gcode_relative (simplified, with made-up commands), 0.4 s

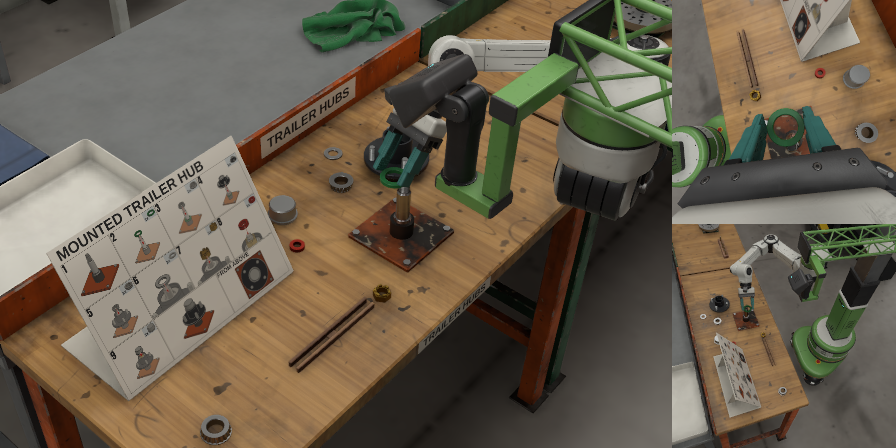R 706 17 180, 5 57 -82, 100 -7 0, 51. Base. Camera -146 1054 1280, 51 -53 -68, -72 -69 0

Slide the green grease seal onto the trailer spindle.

G91 G1 X0.2 Y-26.2 Z-4.6 A0.0 B-0.1 C-1.3 S44.0
